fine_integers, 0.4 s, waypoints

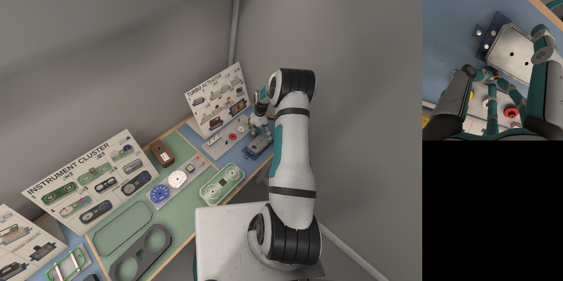R 646 -149 897, -5 -8 -100, -26 96 -7, 18, tips 0 -16 145, 97 -31 141, 10 14 145, -11 14 145, -97 -31 141. Camera 15 180 1763, 56 -5 -83, -9 -100 0
64640,-14876,89670,4022,-30525,1162,1827,0,-1649,14477,9707,-3135,14087,1023,1405,14506,-1075,1386,14466,-9718,-3128,14112

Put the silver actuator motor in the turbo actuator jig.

64605,-14885,90184,4012,-30506,1147,1683,0,-1513,14482,10875,-3563,13290,917,1198,14518,-922,1306,14478,-10902,-3550,13254
